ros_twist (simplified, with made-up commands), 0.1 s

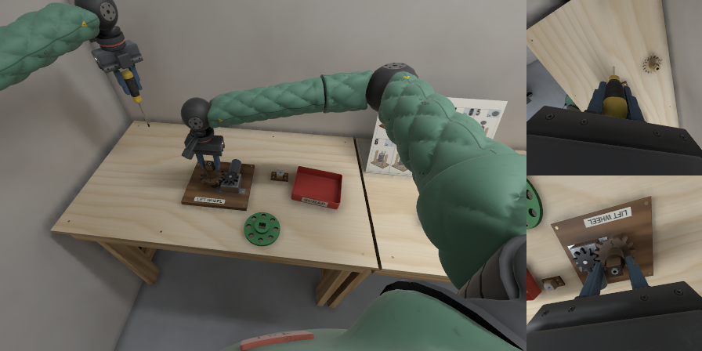R 721 -25 123, 0 0 -100, 42 91 0, 41. L 923 149 331, 0 0 -100, 47 -88 0, 29. Base. Head -18 49. Camera 142 -24 721, 61 -20 -76, -31 -95 0

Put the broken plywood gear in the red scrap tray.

right_twist: {linear: {x: 0.000, y: 0.000, z: 0.000}, angular: {x: 0.00, y: 0.00, z: 0.00}}
right_gripper: {position: 0.001}
left_twist: {linear: {x: 0.000, y: 0.000, z: 0.000}, angular: {x: 0.00, y: 0.00, z: 0.00}}
left_gripper: {position: 0.000}
cmd_vel: {linear: {x: 0.000, y: 0.000}, angular: {z: 0.00}}
head: {pan: 0.00, tilt: 0.00}
